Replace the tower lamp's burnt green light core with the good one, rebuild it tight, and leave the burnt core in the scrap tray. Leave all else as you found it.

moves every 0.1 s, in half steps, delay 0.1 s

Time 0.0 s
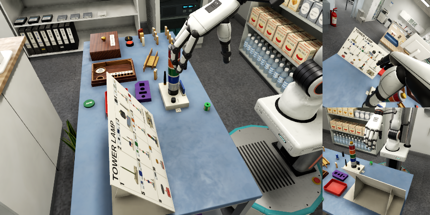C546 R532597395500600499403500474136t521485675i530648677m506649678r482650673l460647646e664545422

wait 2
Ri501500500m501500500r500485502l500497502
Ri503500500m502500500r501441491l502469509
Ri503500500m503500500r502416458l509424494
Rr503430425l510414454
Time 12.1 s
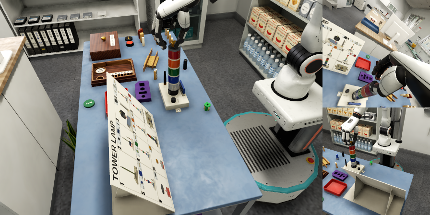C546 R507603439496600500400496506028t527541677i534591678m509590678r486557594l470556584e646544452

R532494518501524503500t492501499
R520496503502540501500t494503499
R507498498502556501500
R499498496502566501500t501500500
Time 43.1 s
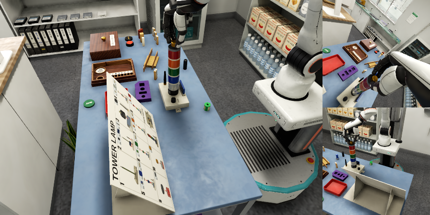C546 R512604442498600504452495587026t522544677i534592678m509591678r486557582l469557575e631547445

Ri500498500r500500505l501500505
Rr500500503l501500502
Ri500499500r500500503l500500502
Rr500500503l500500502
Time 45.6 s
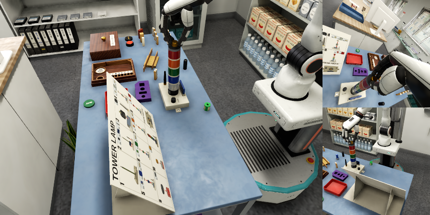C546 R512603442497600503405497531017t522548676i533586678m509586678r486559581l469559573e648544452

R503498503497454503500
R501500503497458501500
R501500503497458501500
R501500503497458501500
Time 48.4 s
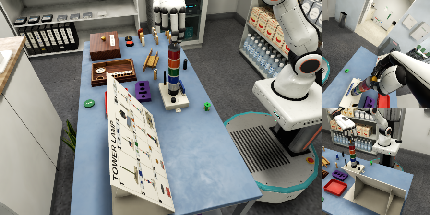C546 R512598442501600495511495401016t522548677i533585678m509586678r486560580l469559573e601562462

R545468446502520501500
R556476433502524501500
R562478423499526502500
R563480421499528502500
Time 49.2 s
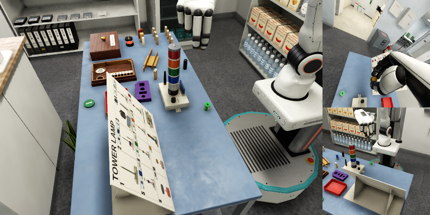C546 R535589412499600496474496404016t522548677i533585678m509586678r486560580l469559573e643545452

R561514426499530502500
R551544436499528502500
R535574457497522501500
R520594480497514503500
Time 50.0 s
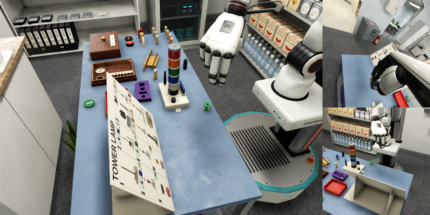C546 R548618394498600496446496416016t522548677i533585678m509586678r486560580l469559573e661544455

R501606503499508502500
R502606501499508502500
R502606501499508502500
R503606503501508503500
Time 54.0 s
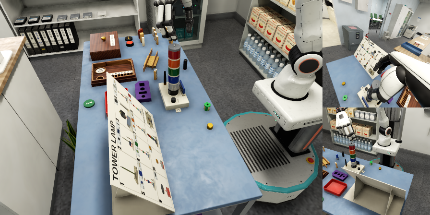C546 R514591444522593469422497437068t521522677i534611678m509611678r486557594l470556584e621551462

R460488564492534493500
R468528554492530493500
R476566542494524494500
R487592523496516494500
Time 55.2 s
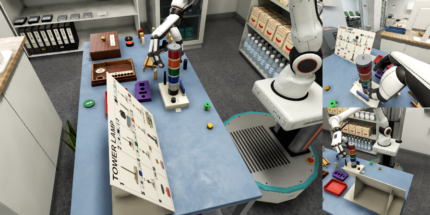C546 R507633451520586453408500461068t521522677i534611678m509611678r486557594l470556584e617554467

R520506456
R511502474
R505498491
hold
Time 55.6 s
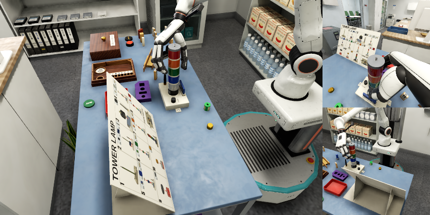C546 R511634443519587454408500462068t521522677i534611678m509611678r486557594l470556584e622551463

hold
Rt500505500i500495500m500495500
hold
Rt500505500i500495500m500495500
Rt500504500i500495500m500495500
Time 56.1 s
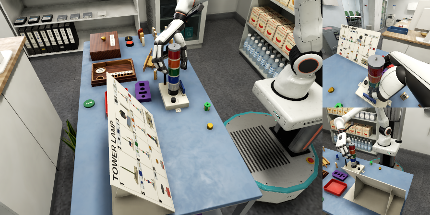C546 R511634443519587454408500462059t521526677i534606678m509607678r486557594l470556584e622551463

Rt500504500i500495500m500495500
Rt500504500i500495500m500495500
Rt500504500i500495500m500495500
Rt500504500i500495500m500495500
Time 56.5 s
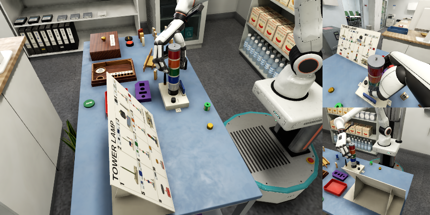C546 R511634443519587454408500462049t521530677i534600678m509601678r486557594l470556584e622551463

R502498501t500504500i500495500m500495500
Rt500501500i500499500m500499500
R502498501t500504499i499498499m500498499r500500499l500500499
Rt500508498i499497499m500496498r500500496l500500496
Rt500510498i499496499m500495498l501500496
Rr500500496l501501496
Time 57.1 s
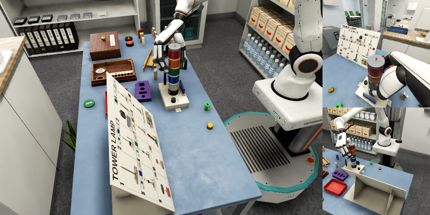C546 R510634443519587454408500462043t521533676i533598678m509598678r486557591l470556582e621551463

R502488501i500495499m500495498r500500496l501501496
R502470501500502500500r500500496
R502446501r500501496l500501497
R502424501t501510498r500501496l500501497
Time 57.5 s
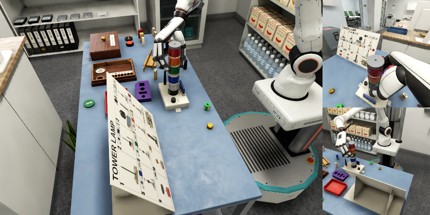C546 R511629443519587454407500462043t521533676i534597678m509598678r486557586l470557577e623550463

R500408500
R500398500r499501496l500501497
R502400501
R502410501
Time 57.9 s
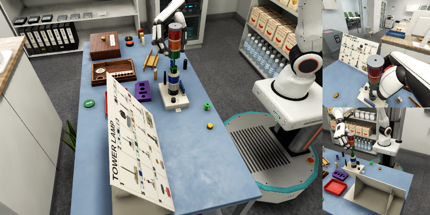C546 R510608443519587454407500462043t521533676i534597678m509598678r486558581l469559573e626549462

R502430501i499495499r500502499l500501499
R500450500
R500470500
R502486501r499502499
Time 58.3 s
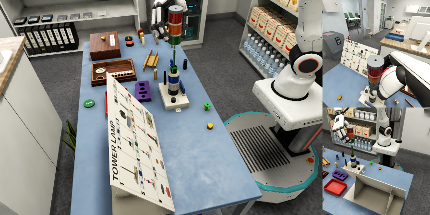C546 R510596443519587454407500462043t521533676i534597678m509598678r486560580l469560572e626549462

hold
hold
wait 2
R501482496500498500500
R504470489500496500500
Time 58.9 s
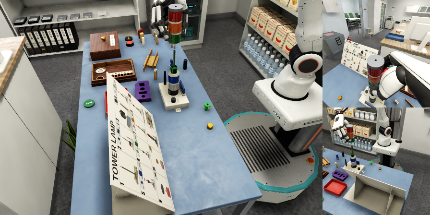C546 R511596443519587454408500462043t521533676i534597678m509598678r485561580l469560572e626549462

R509486465500488500500
R513514441500480500500
R515540424500474500500
R517552419498472499500
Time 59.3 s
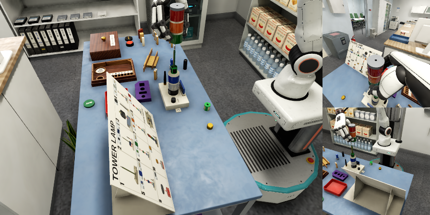C546 R512595436523587456411500454043t521533676i534597678m509598678r485561580l469560572e624550461

R517558417498474499500
R519558418498480499500
R521558418498490499500
R522558421
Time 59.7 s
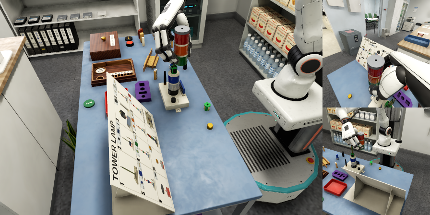C546 R516607418532586461422501438043t521533676i534597678m509598678r485561580l469560572e621551457

R522558421499506502500
R522556421499514502500
R523558419497522501500
R524560423499528502500
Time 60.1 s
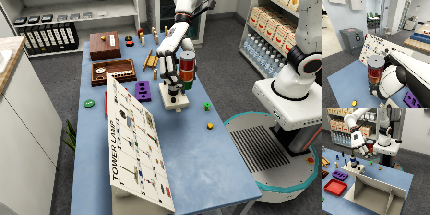C546 R520622398531586459419501442043t521533676i534597678m509598678r485561580l469560572e627549451

R523566430499528502500
R520574439499526502500
R514584456499520502500t502509499m499495499
R510592472499514502500
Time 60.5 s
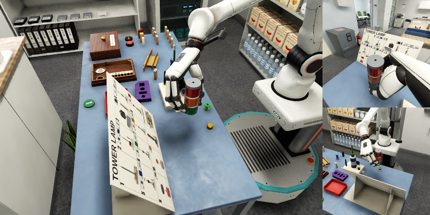C546 R524636384524586455410502456043t521533676i534597678m509598678r485561580l469560572e631547449

R507598486
R505596498499504502500
R503582503
R501564504
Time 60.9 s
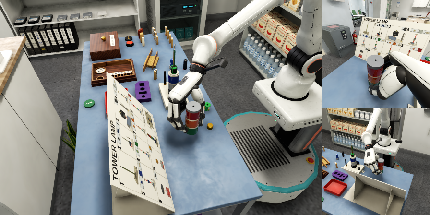C546 R525659380521586453408502461043t522533677i534597678m508597678r485561580l469560572e623550446

R501546504
R501530504
R501520503
R501516503
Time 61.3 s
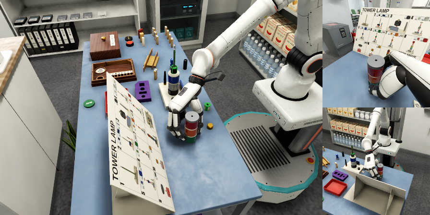C546 R525669380521586453408501462043t522533677i534597678m508597678r485561580l469560572e618552445

R502508501
Rt500510498
hold
hold
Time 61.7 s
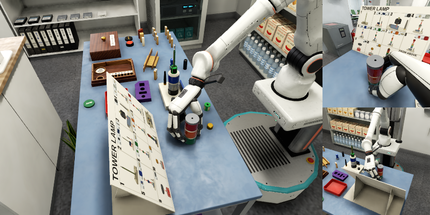C546 R525670380520586453408501462043t522533677i534597678m509597677r485561580l469560572e618552445

Rt500505499i500498500m500498500
Rt501500500i500501500m500499500
Rt500499500m500501500
Rt500499500i500502500m500502500
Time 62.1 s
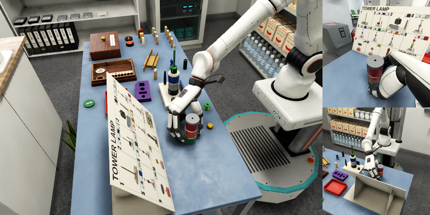C546 R525670380520586453407500462045t522531677i534598678m509597677r485561580l469560572e618552445

Rt500498500i500502500m500503500
R500500506t500498500i500503500m500504501
R491496531t500492500i500509500m500512501r500497504l501497503
R480490555i500510500m500515501r501496505l500498504
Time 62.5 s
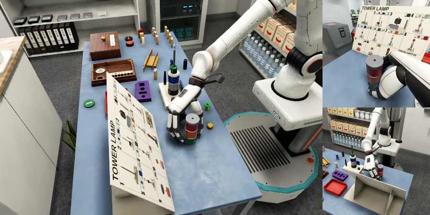C546 R524670382520586453407501462053t522528677i534602678m509602677r485560580l469559573e618552445

R476468559t499495500m500514500r500498509l501497508
R480444550m500503500r500499506l501499505
R488416532502500501500m500498500
R498400512m500496500r500500503l500500502
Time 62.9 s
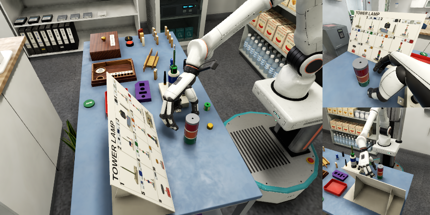C546 R520662392520586453407501462067t521523677i534610678m509613678r486557589l469556580e619552449

R500390500504500501500r500500503l500500502
R501392498r500500503l500500502
R499390502r500500503l501500502
R498390510502498501500l501500502
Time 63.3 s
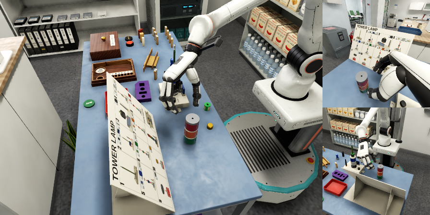C546 R519639393519587454407500463066t521523677i534610678m509610678r486557592l469556582e630547450

R494398528504498501500
R492404546504500501500l501499501
R487418565504500499500
R484434579506498500500
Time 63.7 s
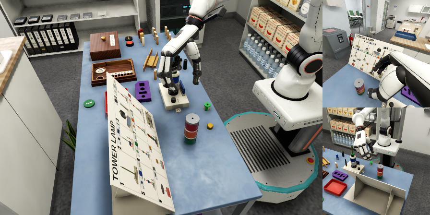C546 R518616403518588457407500463066t521523677i534610678m509610678r486557594l470555584e637546452

R480446589506498502500
R480450595506500502500
R480454595506500502500
R481456593506498502500
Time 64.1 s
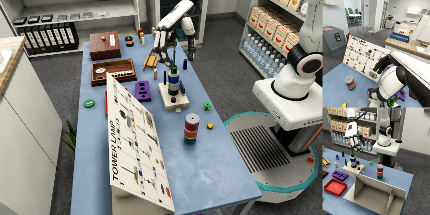C546 R513605423516591460407500463066t521523677i534610678m509610678r486557594l470555584e634546455

R480456595506498502500
R480460597506500500500
R480480595506500500500
R482510589506498502500
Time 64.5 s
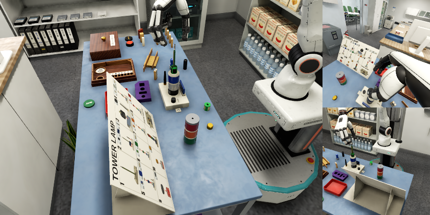C546 R509597441514592464407500463066t521523677i534610678m509610678r486557594l470555584e630548458

R488554562506498502500
R495586530
R501602509504500501500
R504600501
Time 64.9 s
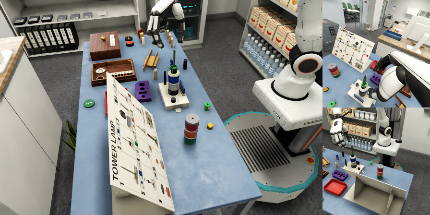C546 R507611452514593467408500462066t521523677i534610678m509610678r486557594l470555584e625549462

R503586499
R503564499
R503532499
R504510499
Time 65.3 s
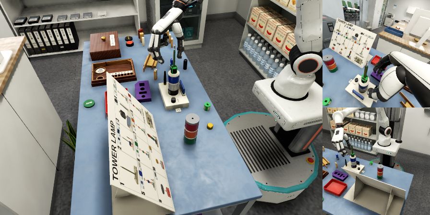C546 R507628453514594467408500462066t521523677i534610678m509610678r486557594l470555584e624550463

hold
R503498499502500501500
hold
R503500497t500503500i500497500m500497500
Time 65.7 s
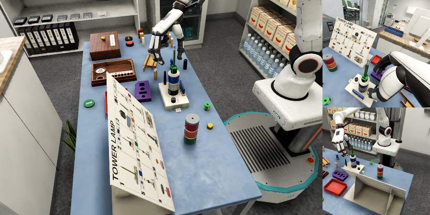C546 R507629453513594468408500462066t521523677i534610678m509610678r486557594l470555584e624550462

R507506486t500509500i500492500m500492500
R512514472t500502500i500498500m500497500
R514518467t500505499i500498500m500499500r500500499l500500499
R514516469t500501500i500498500m500498500r500499500l500500501
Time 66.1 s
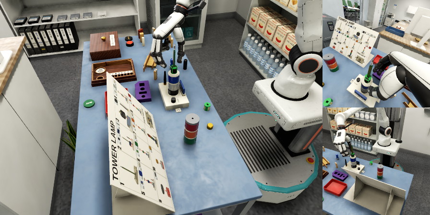C546 R509632448513594468408500462057t521528677i534606678m509606678r486557594l470555584e626549461

R512512472t500504500i500495500m500495500r500500501l500500501
R512508479t500504500i500495500r500500501l500500501
R509504488t500505500i500496500m500495500
Rt500502500i500499500m500499500r500500499
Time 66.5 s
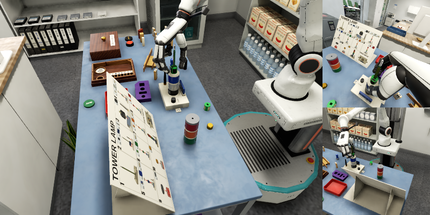C546 R511634443513594468407500462046t522533677i534600678m509600678r486557594l470555585e628548459

Rt500505499i500498499m500498499r500501497l501501498
Rt500499500i500499500m500499500r500500499l501500500
Rt500503500i500498500m500498500r500500499l500500499
Rt500503501i500497501m500497501r500500501l500500501
Rt500504500i500496500m500496500r500500501
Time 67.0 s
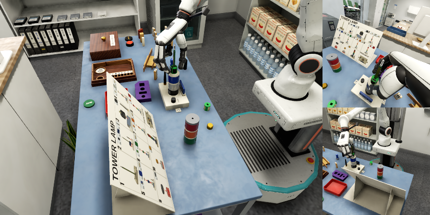C546 R511634443513594468407500462041t522536676i534598678m509598678r486557593l470555584e628548459

Rt500504500i500495500m500495500
Rt500505500i500495500m500495500
Ri500495500m500495500
Rt499504500i500495500m500495500
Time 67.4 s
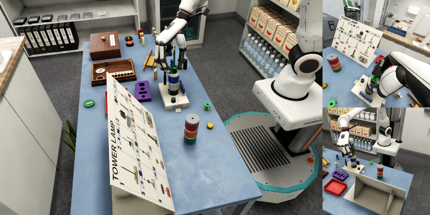C546 R511634443513594468408500462029t522541677i534592678m509592678r486557594l470556585e628548459

Rt499504500i500495500m500495500
Rt500505500i500495500m500495500
Rt500500499i500495500m500495500
Ri500499500m500494500
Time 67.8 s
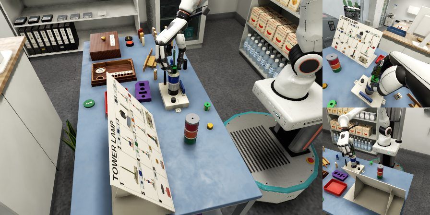C546 R511634443513594468407500462022t521543677i534586679m509588679r486557594l470556585e628548459

Rt500506499i499498499m500498499
Rt501511498i499497499m500497498r500500497l500500497
Rt501514497i499495498m500495497r500500496l501500496
R503496499r500500496l501501496
